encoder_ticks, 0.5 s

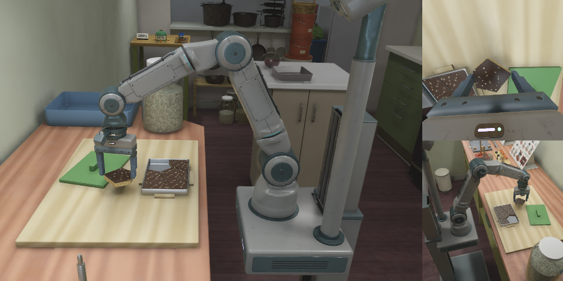R joints 1 20 8 99 -3 60 -73, 549 44 85, 0 0 -100, 99 -16 0, 86. Torso joints 557. Base. Camera 320 1038 649, -4 -91 -41, -100 3 3
2060,2278,2136,3178,2014,2736,1217,86,557,0,0,2048

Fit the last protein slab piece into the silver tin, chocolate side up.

2133,2163,2043,3339,2050,2690,1399,83,557,0,0,2048
